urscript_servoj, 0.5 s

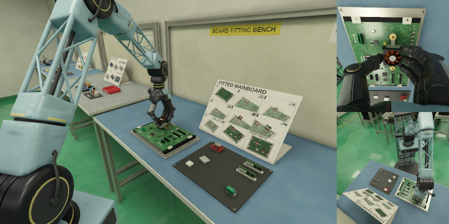R joints -4 35 -9 95 6 50 27, 757 -32 77, 0 0 -100, 83 -56 0, 44, tips 0 -35 175, 30 31 177, 0 33 177, -30 30 177. Torso joints 447. Base. Camera -105 -378 527, 86 30 -41, 31 -95 -5
servoj([-0.0685, 0.6103, -0.1556, 1.6655, 0.1102, 0.8773, 0.4647])
rq_move(181)
set_thumb([0.000, -0.035, 0.175])
set_index([0.030, 0.031, 0.177])
set_middle([0.000, 0.033, 0.177])
set_ring([-0.030, 0.030, 0.177])
set_torso([0.447])
set_base([0.000, 0.000, 0.0000])

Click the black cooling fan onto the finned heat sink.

servoj([-0.0692, 0.6043, -0.1564, 1.6626, 0.1088, 0.8913, 0.4663])
rq_move(206)
set_thumb([0.000, -0.022, 0.172])
set_index([0.030, 0.025, 0.176])
set_middle([0.000, 0.026, 0.176])
set_ring([-0.030, 0.025, 0.176])
set_base([0.000, 0.000, -0.0003])
